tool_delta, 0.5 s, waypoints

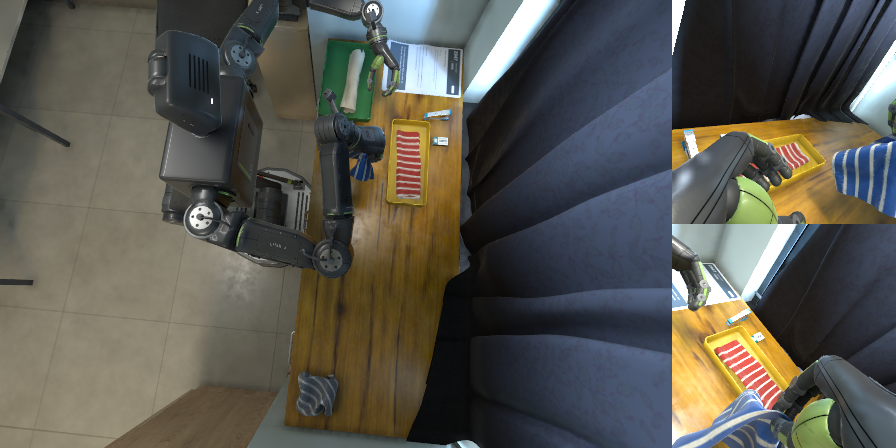R 85 900 401, -1 100 0, 97 1 25, 0, tips 15 41 123, 20 56 125, 4 55 125, -13 50 122, -28 52 109. L 133 978 640, -35 51 -79, -91 0 41, 36, tips 15 -21 125, 21 -72 125, 4 -72 125, -13 -72 122, -27 -75 110. Base. Camera 1922, 0 98 20, 100 0 0

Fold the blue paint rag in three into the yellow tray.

R542511500499500497500t502518493i500488495m500495498r500500500l500501500 L500500500500500500501t500500500i500501500m500500500r500500500l500500500 B500500500
